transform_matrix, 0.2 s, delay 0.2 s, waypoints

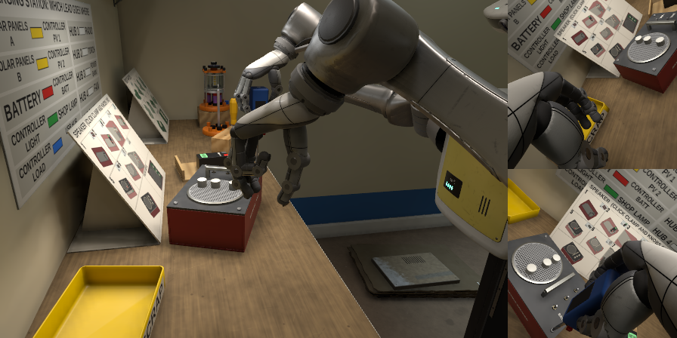R 540 -247 1082, 2 0 -100, 98 17 2, 35, tips 15 26 134, 24 77 135, 7 78 135, -11 77 131. L 563 195 1064, 1 0 -100, -82 57 0, 34, tips 14 -26 134, 26 -76 135, 7 -76 135, -11 -44 71. Base. Camera 615 645 1271, -7 -93 -36, -100 6 2
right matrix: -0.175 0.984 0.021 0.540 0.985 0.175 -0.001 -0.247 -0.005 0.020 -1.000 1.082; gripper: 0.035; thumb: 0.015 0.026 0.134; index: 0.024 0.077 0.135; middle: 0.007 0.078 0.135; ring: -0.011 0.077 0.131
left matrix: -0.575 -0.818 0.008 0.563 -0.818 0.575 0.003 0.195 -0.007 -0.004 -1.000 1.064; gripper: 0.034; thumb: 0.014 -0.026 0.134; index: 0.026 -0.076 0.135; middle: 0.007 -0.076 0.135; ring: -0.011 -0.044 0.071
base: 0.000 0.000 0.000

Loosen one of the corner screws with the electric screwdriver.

right matrix: -0.172 0.985 0.015 0.541 0.985 0.172 0.005 -0.248 0.002 0.016 -1.000 1.073; gripper: 0.021; thumb: 0.020 0.070 0.115; index: 0.023 0.050 0.127; middle: 0.006 0.064 0.130; ring: -0.011 0.072 0.130
left matrix: -0.586 -0.810 0.006 0.564 -0.810 0.586 0.006 0.194 -0.009 -0.002 -1.000 1.064; gripper: 0.035; thumb: 0.014 -0.025 0.134; middle: 0.007 -0.077 0.135
